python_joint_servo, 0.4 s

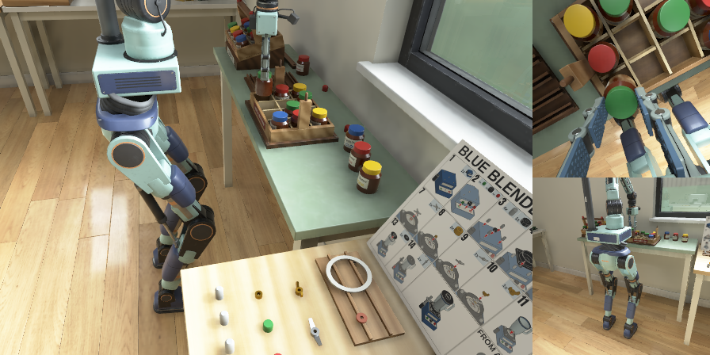R joints -37 18 -40 133 21 34 -3, 372 3 939, 0 0 -100, -27 -96 0, 42. Torso joints 381. Base. Camera 53 -1123 1395, 23 76 -60, 96 -26 4
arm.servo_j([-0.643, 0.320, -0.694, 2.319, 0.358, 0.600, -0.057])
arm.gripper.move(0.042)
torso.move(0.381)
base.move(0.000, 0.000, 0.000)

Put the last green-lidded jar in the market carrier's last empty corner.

arm.servo_j([-0.579, 0.407, -0.628, 2.332, 0.480, 0.519, -0.164])
arm.gripper.move(0.030)
